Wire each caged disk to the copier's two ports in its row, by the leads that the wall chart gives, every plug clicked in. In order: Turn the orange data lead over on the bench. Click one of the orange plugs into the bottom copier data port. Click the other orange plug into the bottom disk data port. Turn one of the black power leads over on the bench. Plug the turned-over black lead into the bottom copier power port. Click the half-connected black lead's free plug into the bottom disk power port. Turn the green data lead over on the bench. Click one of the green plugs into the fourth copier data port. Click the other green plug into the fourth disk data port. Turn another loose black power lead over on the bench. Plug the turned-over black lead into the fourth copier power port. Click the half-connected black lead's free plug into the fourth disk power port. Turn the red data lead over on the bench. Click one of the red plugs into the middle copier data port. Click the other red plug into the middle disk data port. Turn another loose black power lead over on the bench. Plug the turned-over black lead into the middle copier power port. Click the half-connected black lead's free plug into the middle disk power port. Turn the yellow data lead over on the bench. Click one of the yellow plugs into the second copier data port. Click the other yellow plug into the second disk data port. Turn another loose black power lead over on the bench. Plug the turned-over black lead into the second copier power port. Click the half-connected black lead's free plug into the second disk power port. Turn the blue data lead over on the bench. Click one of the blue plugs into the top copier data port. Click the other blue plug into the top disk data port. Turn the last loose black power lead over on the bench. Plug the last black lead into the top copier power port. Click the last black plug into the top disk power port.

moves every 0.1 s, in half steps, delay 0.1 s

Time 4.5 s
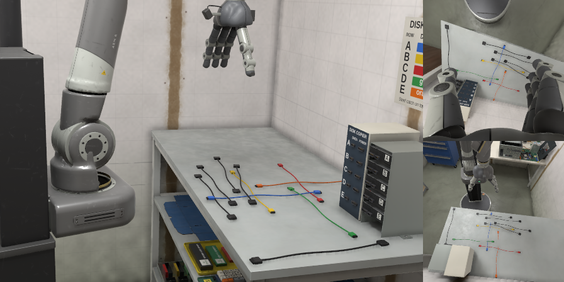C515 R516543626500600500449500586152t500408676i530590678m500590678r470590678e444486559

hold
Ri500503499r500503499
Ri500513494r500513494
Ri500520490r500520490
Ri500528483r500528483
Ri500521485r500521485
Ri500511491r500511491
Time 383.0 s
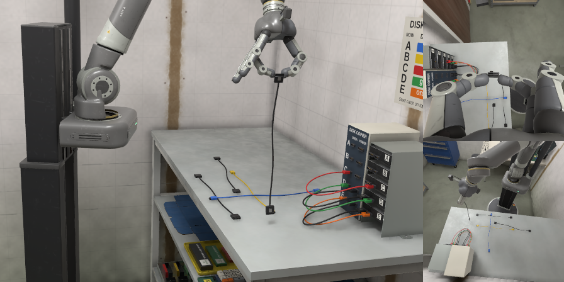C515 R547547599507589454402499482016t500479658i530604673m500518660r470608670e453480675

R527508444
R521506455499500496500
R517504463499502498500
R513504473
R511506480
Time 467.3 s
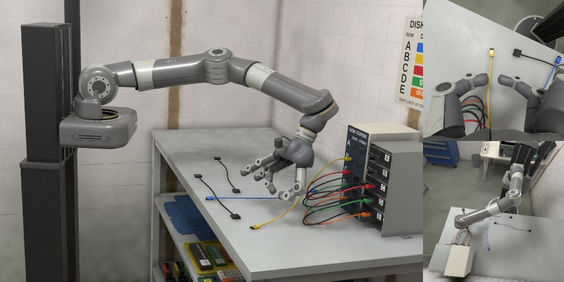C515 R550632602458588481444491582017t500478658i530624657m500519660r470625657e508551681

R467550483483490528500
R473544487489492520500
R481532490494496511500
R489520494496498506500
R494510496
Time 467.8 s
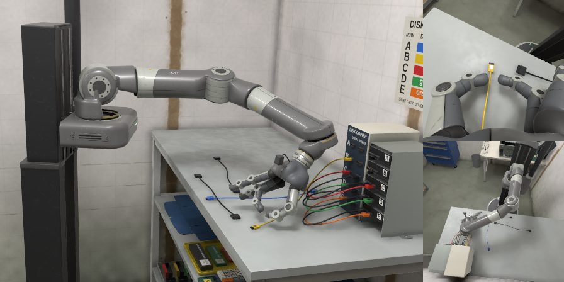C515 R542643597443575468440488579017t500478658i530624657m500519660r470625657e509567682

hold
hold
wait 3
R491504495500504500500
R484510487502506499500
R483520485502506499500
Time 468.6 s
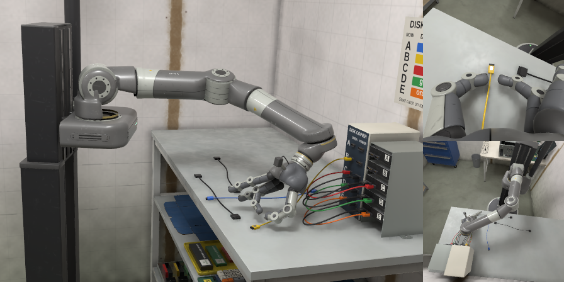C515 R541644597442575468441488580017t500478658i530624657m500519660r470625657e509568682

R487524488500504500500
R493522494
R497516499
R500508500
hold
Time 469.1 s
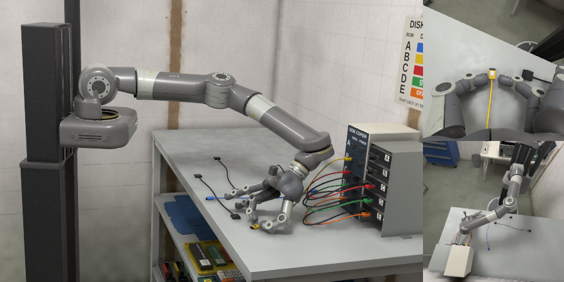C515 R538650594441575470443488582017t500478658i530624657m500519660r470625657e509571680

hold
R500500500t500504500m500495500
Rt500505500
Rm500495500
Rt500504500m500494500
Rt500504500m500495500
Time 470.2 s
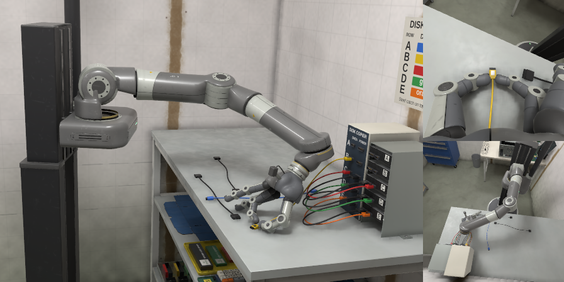C515 R538650594441575470443488581007t500482658i530620660m500513661r470621660e509571680

Ri500492506r500492506
Ri500492505r500492506
Ri500492505r500492506
R501500497t500510494i500492505
R501494497i500492505r500492506
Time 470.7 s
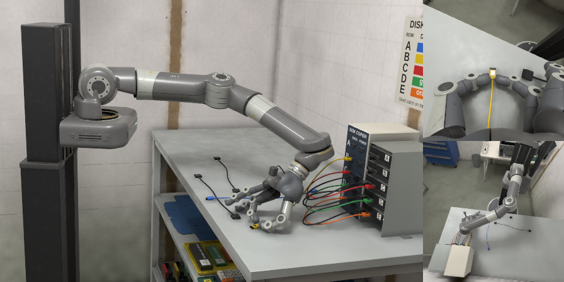C515 R538650595441575471443487581007t500482659i530607670m500513660r470617664e509571679

R503484497i500492504r500492506
R506470493499496496500i500493504r500492505
R511458489500490496500i500494503r500494504
R516452487502478495500r500495503
R520452485503468492500r500495503
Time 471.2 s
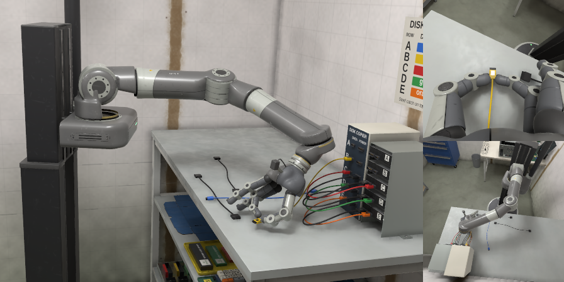C515 R540642592444577467438488578007t500482659i530596676m500513660r470606671e509565682

R521452483505458491500
R520454481506452489500
R521456478508450488500
R524456479509448490500r500498501
R527454476510448492500
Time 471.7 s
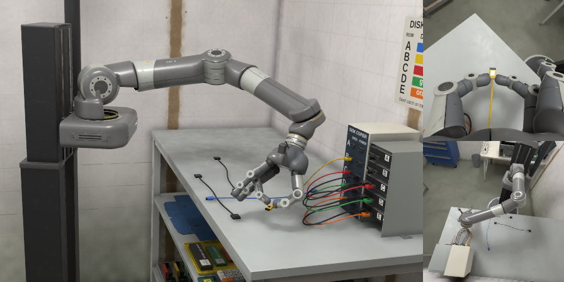C515 R547630587469583454411491544007t500482659i530595676m500513660r470602673e505547691

R527454476509448494500
R529454475507448495500
R532454478505448496500
R535454479503448497500
R537454481501448497500
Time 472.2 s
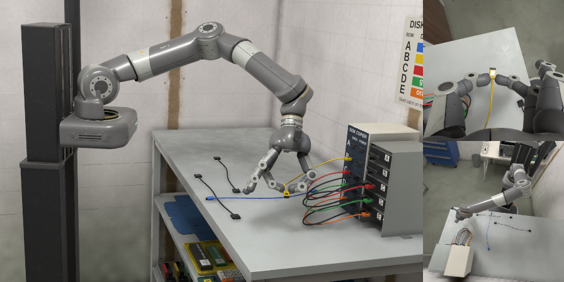C515 R555619581494587452400493500007t500482659i530595676m500513660r470601674e500530688

R541456484501448497500
R542458485501448497500
R543460489500448496500
R547462494500448496500
R549464499501448497500
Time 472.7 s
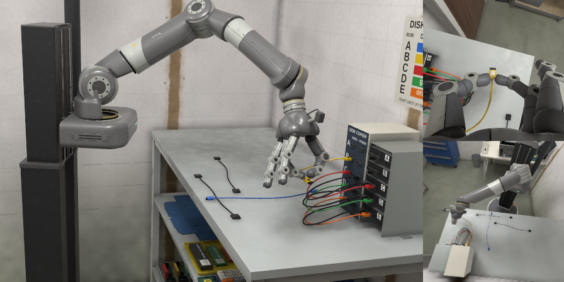C515 R567607577520588456413495451007t500482659i530595676m500513660r470601674e492512677

R551470503503448497500
R553476509502446495500
R552480516500446496500
R552486522499448492500
R549496525500448489500
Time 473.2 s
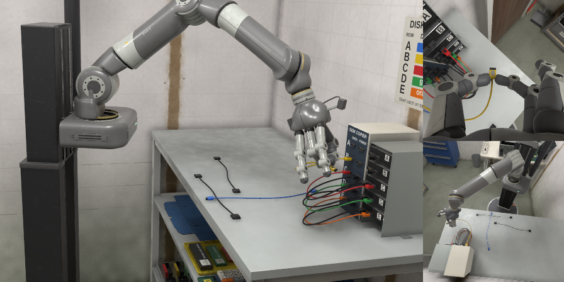C515 R583599580542587474452496412007t500482659i530595676m500513660r470601674e484503656

R545502527499448487500
R542508530501450487500
R539514532503450486500
R534522531505450485500
R532526530505454485500
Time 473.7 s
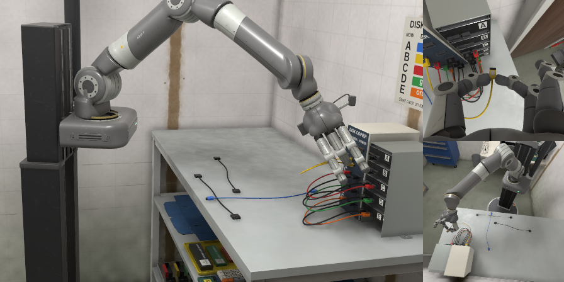C515 R596600588559581498499498400007t500482659i530595676m500513660r470601674e480505638

R532526530506460487500
R535524527505472491500
R537524522504482494500
R535520518
R529516512
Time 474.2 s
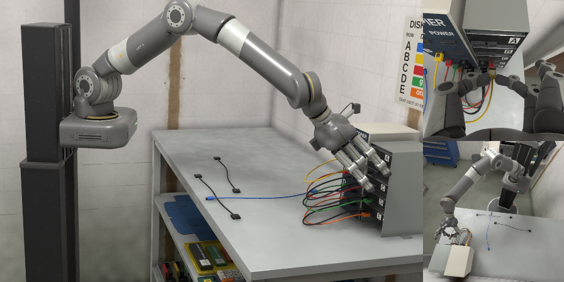C515 R604606595563576516527499404007t500482659i530595676m500513660r470601674e483513629

R521508509
R513506506
hold
hold
R500500500
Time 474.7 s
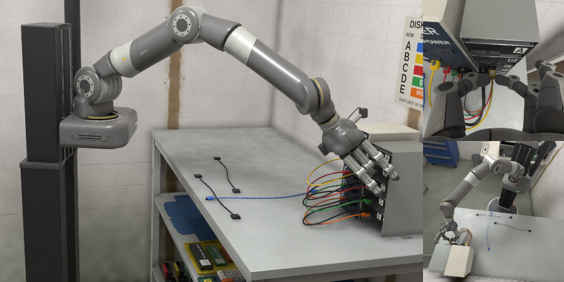C515 R610608597563575517527499404007t500482659i530595676m500513660r470601674e486517629

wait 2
R503498501498500501500
R504498500496502501500
R505500502496502501500
R505500502496504501500
R505498502494504502500
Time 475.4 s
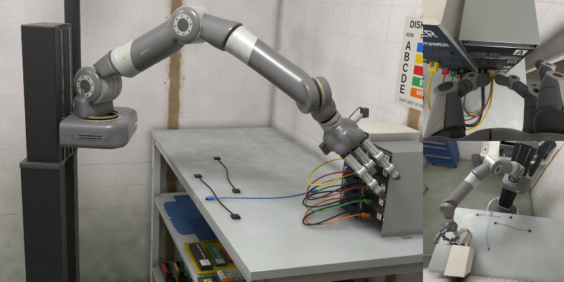C515 R611608597563576515526497403007t500482659i530595676m500513660r470601674e487517631

R505498502
hold
R499500498498500501500
hold
hold
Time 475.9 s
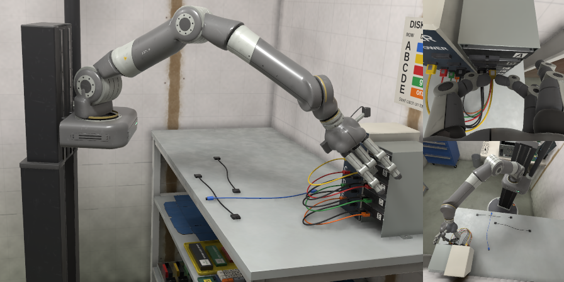C515 R611608597562577512525495403007t500482659i530595676m500513660r470601674e488517633

hold
R500500500m500486492r500499500
hold
Rr500498501
Rr500497501
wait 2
Rr500498501
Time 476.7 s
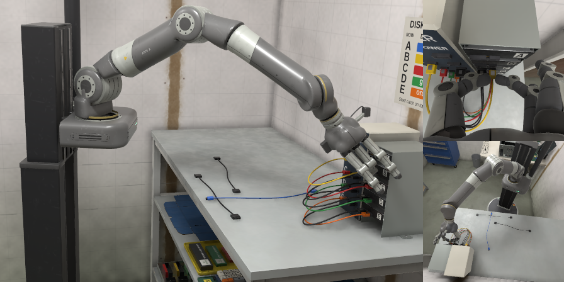C515 R611608597562577512525495403007t500482659i530595676m500513660r470596676e488517633

hold
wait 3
R503500501497502499500
hold
R503500503
R504500500
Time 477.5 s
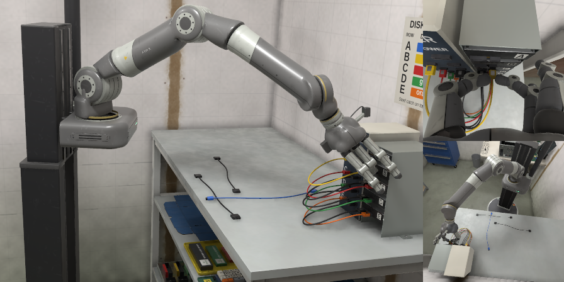C515 R612608598563577510524494403007t500482659i530595676m500513660r470595676e488517633

R504500500
R505500502
hold
hold
hold
R502498499
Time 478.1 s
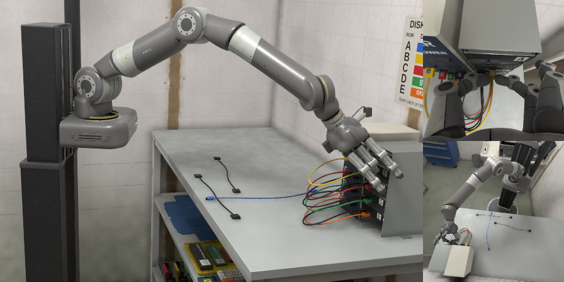C515 R613608598563577510524494403007t500482659i530595676m500513660r470595676e489518634

hold
R503500501497500499500
R503500503
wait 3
Rt500505497m500493497
Rt500499500m500499500
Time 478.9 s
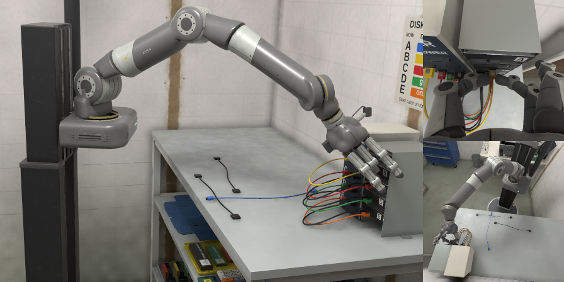C515 R613608598563577509524492403007t500482658i530595676m500513660r470595676e488517634

Rt500498500m500501500
Rt500497500m500503500
hold
R500500500t500499500i500508496m500503500r500508496
Rt500501500i500517491r500517491
